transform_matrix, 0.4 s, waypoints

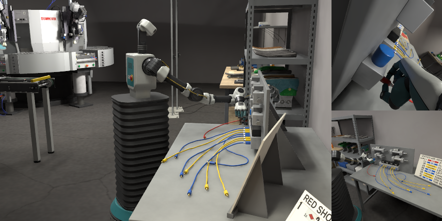R 507 -505 55, -9 -24 -97, -52 -82 25, 3, tips 18 33 108, 18 57 109, 7 45 64, -10 42 57, -22 42 52. Base. Camera -874 -2317 651, 40 89 -22, 91 -42 -1
matrix: 0.848 -0.523 -0.086 0.507 -0.527 -0.816 -0.236 -0.505 0.053 0.245 -0.968 0.055; gripper: 0.003; thumb: 0.018 0.033 0.108; index: 0.018 0.057 0.109; middle: 0.007 0.045 0.064; ring: -0.010 0.042 0.057; little: -0.022 0.042 0.052
base: 0.000 0.000 0.000

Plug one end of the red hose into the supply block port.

matrix: 0.848 -0.523 -0.085 0.511 -0.527 -0.816 -0.236 -0.506 0.054 0.245 -0.968 0.055; gripper: 0.000; thumb: 0.021 0.053 0.096; index: 0.022 0.040 0.097; little: -0.022 0.041 0.053
base: -0.001 0.000 0.000
